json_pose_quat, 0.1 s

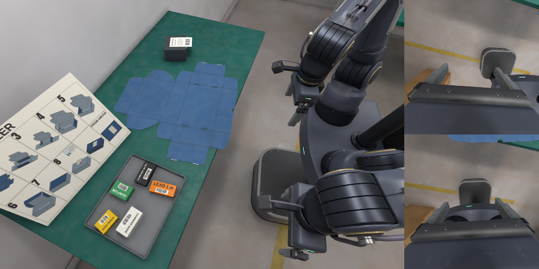R 313 42 217, 0 0 -100, 6 -100 0, 110. L 331 388 220, 2 2 -100, -4 -100 -2, 110. Base. Camera 504 473 711, 11 -49 -87, -98 -20 -1
{"right": {"position": [0.313, 0.042, 0.217], "rotation": [0.002, 0.999, 0.032, -0.001], "gripper": 0.110}, "left": {"position": [0.331, 0.388, 0.220], "rotation": [0.009, -1.000, 0.022, -0.009], "gripper": 0.110}, "base": [0.000, 0.000, 0.000]}

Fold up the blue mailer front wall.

{"right": {"position": [0.345, 0.007, 0.192], "rotation": [0.002, 0.989, 0.145, -0.001], "gripper": 0.103}, "left": {"position": [0.345, 0.338, 0.203], "rotation": [0.047, -0.992, 0.109, -0.049], "gripper": 0.070}}
